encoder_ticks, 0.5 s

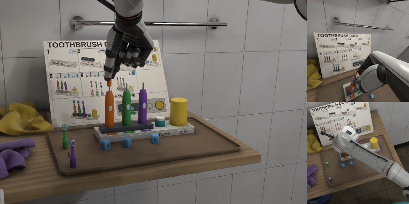R joints -23 9 84 -57 77 75, 690 151 1000, 29 21 -93, 54 -84 -2, 0, tips 21 51 176, 23 77 178, 9 63 93, -14 59 83, -31 58 75. Torso joints 288. Camera -197 671 1190, 77 -58 -26, -60 -80 3
1785,2149,3005,1395,2921,2903,0,21,51,176,23,77,178,9,63,93,-14,59,83,-31,58,75,288

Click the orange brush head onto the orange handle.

1786,2149,3012,1395,2914,2910,0,22,58,174,24,71,176,9,63,93,-15,59,83,-30,58,75,287
